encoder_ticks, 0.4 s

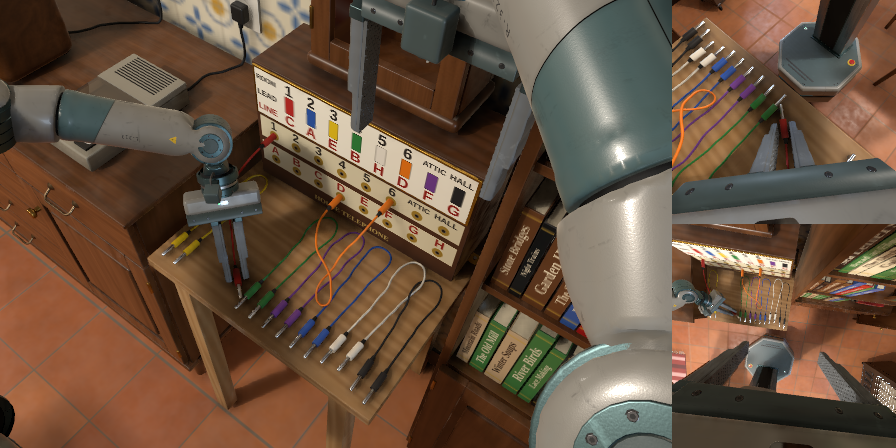R joints 143 13 -104 66 -42 110 -128, 529 -60 550, 0 0 -100, 6 -100 0, 128. L joints 92 55 -107 101 -64 72 -87, 525 264 16, -26 -37 -89, -81 58 0, 20. Torso joints 522. Base. Camera 183 -230 917, 48 37 -79, 64 -77 3
3676,2192,866,2798,1570,3300,595,128,3095,2672,833,3202,1318,2862,1057,20,522,0,0,2048

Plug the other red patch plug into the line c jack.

3675,2192,866,2796,1570,3301,594,128,3094,2671,834,3199,1318,2861,1056,0,522,0,0,2048
